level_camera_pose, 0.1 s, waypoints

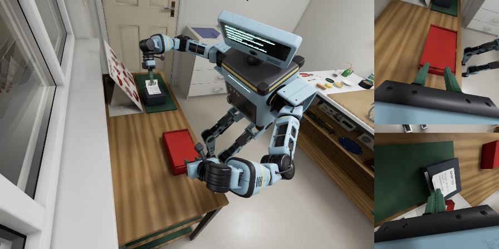R -131 615 961, 20 87 -45, 35 -50 -80, 0. L 115 595 382, -25 69 68, 94 0 34, 38. Base. Camera 734, 11 71 70, 99 -16 0
R467654490520587455535450420000 L529649346475569568594500534038 B500500500

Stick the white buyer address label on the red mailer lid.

R467654490521587455535450420000
